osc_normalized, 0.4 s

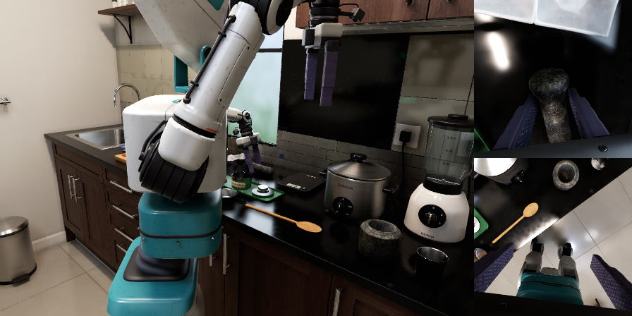R 372 30 432, 0 0 -100, 0 -100 0, 128. L 314 705 18, 26 -16 -95, 71 70 7, 52. Base. Camera 125 -754 511, 6 96 -29, 100 -6 2

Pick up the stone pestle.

[0.000, 0.000, 0.000, 0.000, 0.000, 0.000, -1.00, 0.000, 0.001, -0.001, 0.000, 0.000, 0.000, 0.82, 0.000, 0.000, 0.000]
